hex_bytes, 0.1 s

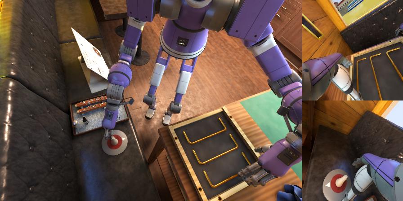R -130 755 268, 0 100 0, -30 0 -96, 96, tips 15 -12 123, 23 106 124, 6 106 125, -10 40 66. L 385 489 67, 1 100 0, 72 -1 70, 96, tips 15 12 123, 21 -106 124, 4 -106 125, -13 -107 122. Base. Camera 936, 8 86 51, 100 -9 0

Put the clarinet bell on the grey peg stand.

7EB7E88008008008000008008008008087EC807800800800800800800800800800800800800000800800800800800800800800800800800800800800800
